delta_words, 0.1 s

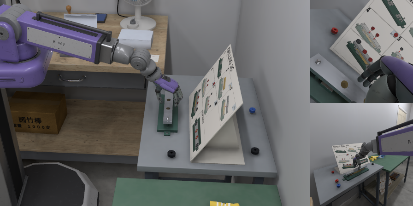R 66 939 1385, 1 100 1, 100 -1 -1, 40, tips 15 19 121, 21 75 123, 4 74 123, -12 74 119, -28 73 108. Base. Camera 1844, 1 57 82, 100 -1 0

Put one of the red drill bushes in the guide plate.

R right 1 up 20 tipaway 0 open 8t500496500i500504500m500505500r500504500l501506499
